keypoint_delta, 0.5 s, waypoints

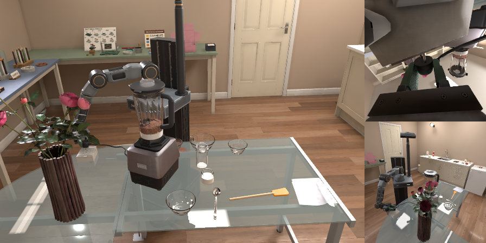R -582 832 1416, 50 5 -86, 86 1 50, 34. Base. Camera 927, -1 45 89, 100 3 0

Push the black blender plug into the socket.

R495511498535498520477497488 B500500500
